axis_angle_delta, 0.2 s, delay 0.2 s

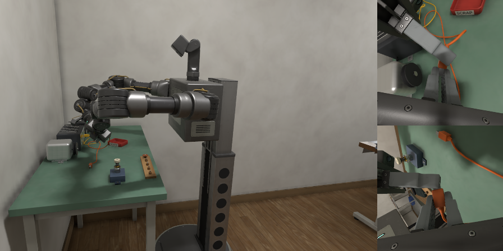R 508 -97 968, -43 64 -64, 33 -55 -77, 17. L 526 -68 962, 18 -72 -67, -75 34 -56, 7. Base. Camera 434 1203 1362, -29 -93 -25, -96 28 5

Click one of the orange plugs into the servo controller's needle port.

right position: 0.0 0.0 0.0; gripper: 0.0
left position: 0.0 0.0 0.0; gripper: 2.8
base: 0.0 0.0 0.0
